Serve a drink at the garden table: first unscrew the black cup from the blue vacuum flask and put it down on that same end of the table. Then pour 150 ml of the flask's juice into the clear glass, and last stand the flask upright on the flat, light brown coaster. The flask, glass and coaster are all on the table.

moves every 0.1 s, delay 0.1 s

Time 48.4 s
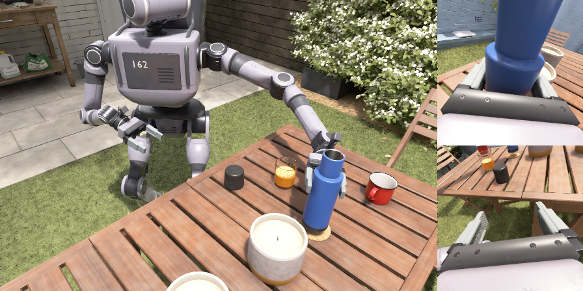C534 R439657488584534458455500411094e351666563 L572639399476511404403499524076e560609516

L500501500
L500505500
L500508500
L500509500499500500500
L500508499
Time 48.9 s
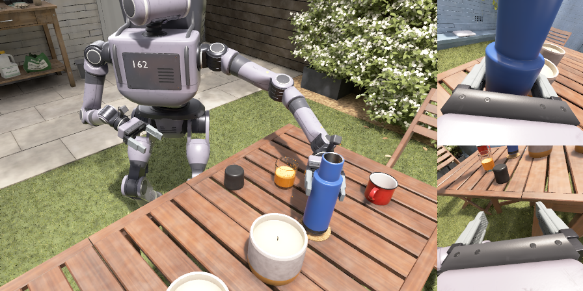C534 R439657488584534458455500411094e351666563 L572642399476510404403500524076e559612515

L500508499
L500505500
hold
hold
L500499500
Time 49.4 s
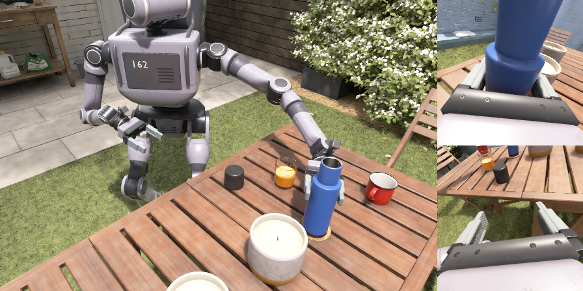C534 R439657488584534458455500411094e351666563 L572645399476510404403500524076e557613513

hold
hold
L500501500
L500503500
hold
